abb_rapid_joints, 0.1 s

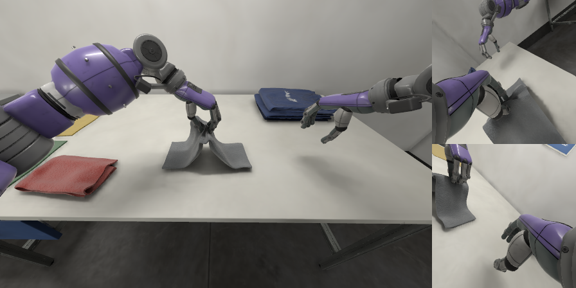R joints 122 77 -74 113 86 -58 13, 545 -282 933, 13 6 -99, 90 42 14, 50, tips 15 14 124, 21 79 125, 4 79 125, -13 80 122. L joints 121 31 -70 79 110 -76 -44, 574 33 921, 2 -7 -100, 1 100 -7, 10, tips 17 -36 123, 21 -61 125, 4 -61 124, -12 -57 122. Torso joints 277. Base. Head 0 40. Camera 209 0 1169, 76 0 -64, 0 -100 0
T_ROB_R: MoveAbsJ [122.5,77.4,-73.8,112.7,85.7,-58.1,12.6], vmax, fine, tool0;
T_ROB_R: g_MoveTo 49.9;
T_ROB_R: Set_thumb [14.8,14.4,124.3];
T_ROB_R: Set_index [21.1,79.3,125.3];
T_ROB_R: Set_middle [3.9,79.3,125.3];
T_ROB_R: Set_ring [-12.6,79.8,121.7];
T_ROB_L: MoveAbsJ [120.8,31.1,-69.8,79.0,109.8,-75.7,-44.2], vmax, fine, tool0;
T_ROB_L: g_MoveTo 9.6;
T_ROB_L: Set_thumb [16.6,-36.5,123.0];
T_ROB_L: Set_index [21.3,-61.3,125.4];
T_ROB_L: Set_middle [4.1,-60.9,124.4];
T_ROB_L: Set_ring [-12.3,-57.3,122.0];
Set_torso [277.5];
Set_base [0.0,0.0,0.0];
Set_head [0.0,40.1];

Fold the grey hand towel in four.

T_ROB_R: MoveAbsJ [122.6,77.4,-73.8,112.6,85.7,-58.1,12.5], vmax, fine, tool0;
T_ROB_R: g_MoveTo 50.3;
T_ROB_R: Set_thumb [14.9,14.2,124.3];
T_ROB_R: Set_index [21.1,79.5,125.4];
T_ROB_R: Set_middle [4.3,79.8,125.3];
T_ROB_R: Set_ring [-12.6,79.2,121.7];
T_ROB_L: MoveAbsJ [122.3,31.1,-68.5,79.2,110.9,-77.0,-42.7], vmax, fine, tool0;
T_ROB_L: g_MoveTo 0.6;
T_ROB_L: Set_thumb [17.3,-52.0,117.0];
T_ROB_L: Set_index [20.6,-49.6,121.4];
T_ROB_L: Set_middle [4.3,-57.0,122.8];
T_ROB_L: Set_ring [-12.1,-56.5,121.4];
Set_base [0.0,-0.2,0.0];
